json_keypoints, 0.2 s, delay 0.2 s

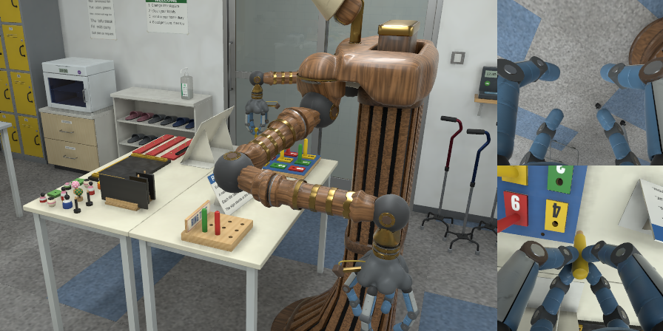R 621 -531 996, -1 1 -100, 56 83 0, 15, tips 0 -17 178, 17 0 178, 0 18 178, -18 0 178. L -225 737 997, 0 0 -100, 97 -23 0, 80, tips 0 49 179, 49 0 179, 0 -50 179, -50 0 179. Base. Camera -312 1719 1755, 37 -85 -37, -92 -40 1
{"right": {"points": [622.0, -532.4, 1116.0, 610.7, -545.6, 995.9, 630.6, -516.5, 996.0], "thumb": [0.0, -16.6, 177.9], "index": [16.5, 0.3, 178.3], "middle": [-0.4, 18.3, 178.1], "ring": [-18.3, 0.0, 178.3]}, "left": {"points": [-224.7, 736.8, 1116.7, -176.6, 725.9, 996.5, -273.7, 748.4, 996.9], "thumb": [0.0, 49.5, 179.0], "index": [49.1, 0.0, 178.8], "middle": [0.0, -49.7, 178.9], "ring": [-49.7, 0.0, 178.9]}, "base": [0.0, 0.0, 0.000]}

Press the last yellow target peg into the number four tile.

{"right": {"points": [638.6, -594.1, 1053.9, 632.7, -602.7, 934.0, 644.3, -585.7, 933.9], "thumb": [0.0, 3.8, 164.7], "index": [-13.9, 0.9, 157.3], "middle": [-0.2, -10.5, 158.2], "ring": [12.5, 0.2, 157.1]}, "left": {"points": [-224.7, 736.6, 1116.1, -176.7, 725.6, 995.9, -273.6, 748.0, 996.3], "thumb": [0.0, 49.3, 179.6], "index": [49.5, 0.0, 178.9], "middle": [0.0, -49.4, 178.9], "ring": [-49.4, 0.0, 178.9]}}
